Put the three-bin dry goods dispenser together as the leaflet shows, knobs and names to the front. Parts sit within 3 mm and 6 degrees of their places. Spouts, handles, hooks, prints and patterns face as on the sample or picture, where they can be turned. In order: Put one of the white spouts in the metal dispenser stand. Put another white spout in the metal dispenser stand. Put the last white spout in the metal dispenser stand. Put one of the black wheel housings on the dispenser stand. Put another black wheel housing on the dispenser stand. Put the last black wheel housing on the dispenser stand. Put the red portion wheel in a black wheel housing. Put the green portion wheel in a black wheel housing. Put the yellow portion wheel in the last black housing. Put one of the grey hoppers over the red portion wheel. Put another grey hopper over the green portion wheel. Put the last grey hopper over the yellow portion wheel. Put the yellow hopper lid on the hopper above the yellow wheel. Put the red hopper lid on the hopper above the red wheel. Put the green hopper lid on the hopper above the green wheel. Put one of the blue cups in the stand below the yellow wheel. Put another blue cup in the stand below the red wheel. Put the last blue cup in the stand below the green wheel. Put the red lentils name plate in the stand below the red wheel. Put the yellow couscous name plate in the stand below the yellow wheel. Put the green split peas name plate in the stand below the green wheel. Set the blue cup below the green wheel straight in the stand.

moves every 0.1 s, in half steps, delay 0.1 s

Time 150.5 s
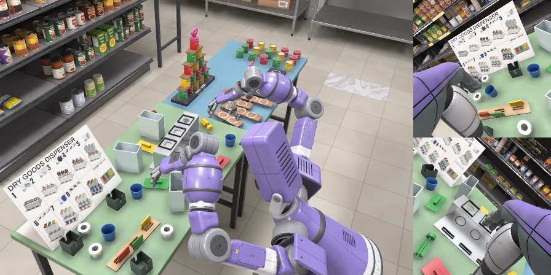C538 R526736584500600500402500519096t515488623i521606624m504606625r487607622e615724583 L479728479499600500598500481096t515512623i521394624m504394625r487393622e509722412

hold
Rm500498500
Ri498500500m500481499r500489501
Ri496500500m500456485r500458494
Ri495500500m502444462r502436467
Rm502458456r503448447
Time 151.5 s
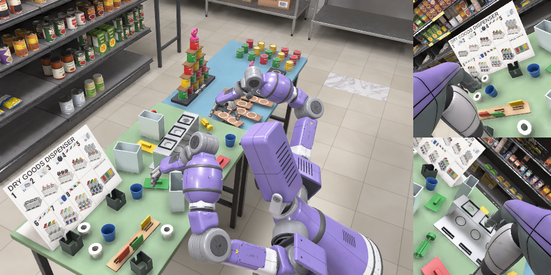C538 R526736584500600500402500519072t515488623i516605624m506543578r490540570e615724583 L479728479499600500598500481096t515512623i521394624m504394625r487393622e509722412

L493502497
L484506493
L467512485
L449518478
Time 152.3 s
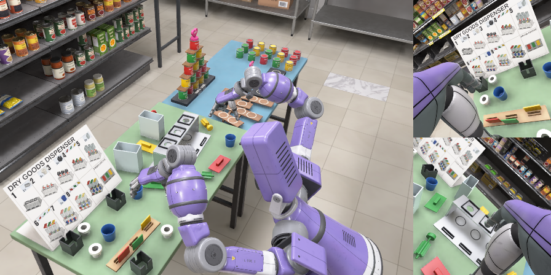C538 R526736584500600500402500519072t515488623i516605624m506544574r490540566e615724583 L458736469500600500598500481096t515512623i521394624m504394625r487393622e505730407

L450516439e503514463
L478504431
L513488426
L541480423
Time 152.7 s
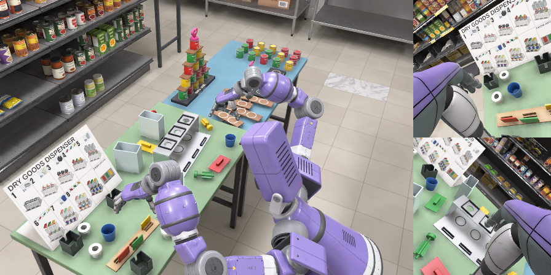C538 R526736584500600500402500519072t515488623i516605624m506544574r490540566e615724583 L453737454500600500598500481096t515512623i521394624m504394625r487393622e507733397

L561474420
L567472426
L563474435499500498500
L557478444e532496457
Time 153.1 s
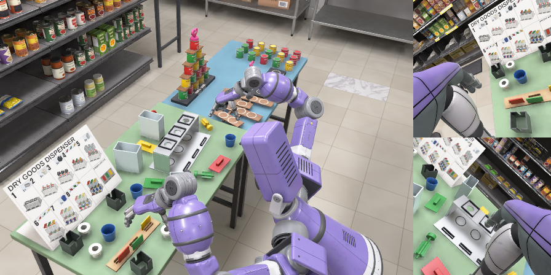C538 R526736584500600500402500519072t515488623i516605624m506544574r490540566e615724583 L468731436499600500598501481096t515512623i521394624m504394625r487393622e514734384

L540490459e527496467
L521500477
L509504492
hold
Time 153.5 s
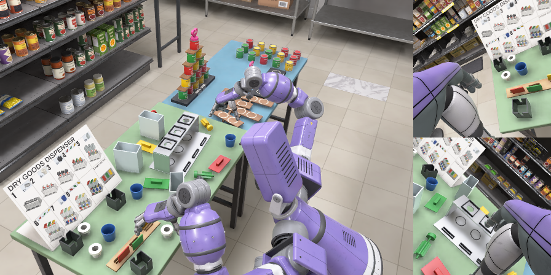C538 R526736584500600500402500519072t515488623i516605624m506544574r490540566e615724583 L473730432500600500598500481096t515512623i521394624m504394625r487393622e518735378

hold
hold
R500496500 L500496500
R502488499e499494506 L502488499e493498507
R503478501e498486508 L502476499e487492510
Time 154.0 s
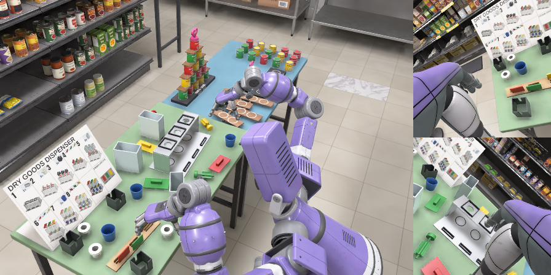C538 R526735584500600500402500519072t515488623i516605624m506544574r490540566e615724583 L473729432500600500598500481096t515512623i521394624m504394625r487393622e518734379

R503468501e500474507 L501468502e492482510
R502460499e500464504 L503460501e495472510
R502452499501500502500e501456502 L502452499e496466512
R500448500e502452499 L500448500e498460513
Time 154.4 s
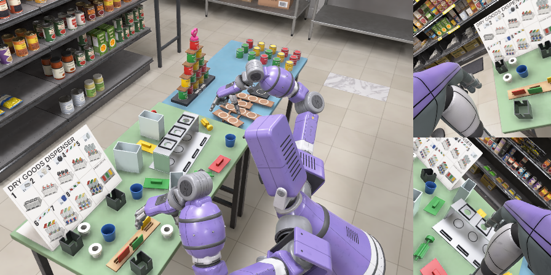C538 R527724584499600500402499519072t515488623i516605624m506544574r490540566e615716584 L474718432500600500598500481096t515512623i521394624m504394625r487393622e516728382

R500456500e500456500 L500456500500500500500e503462508
R500460500e500458500 L500460500e505462504
R500460500e502458499 L500462500e504464502
R500462500e502460499 L500464500e504464502
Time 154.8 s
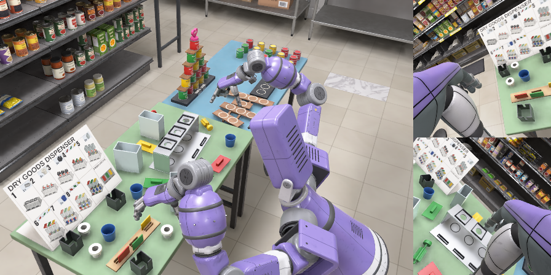C538 R527715584499600500402499519072t515488623i516605624m506544574r490540566e615706584 L474709432500600500598500481096t515512623i521394624m504394625r487393622e517719384

R500462500e500460500 L500462500e505464504
R498462501e500460500 L498462501e503464505
R498462501e502460499 L498462501e503464505
R500462500e502460499 L500462500e504464502
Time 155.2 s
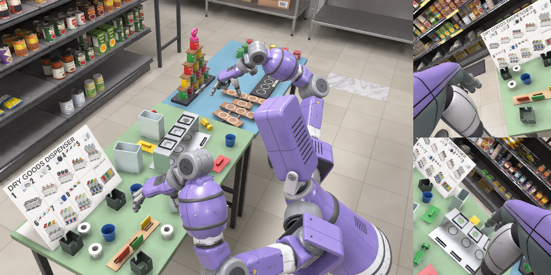C538 R527706584499600500402499519072t515488623i516605624m506544574r490540566e615697583 L473700432500600500598500480096t515512623i521394624m504394625r487393622e518711385

R500464500e502462499 L500464500e506466501
R500462500e499460498 L500462500e504464502
R500464500e500462500 L500464500e504464502
R500460500e499460498 L500460500e502462503
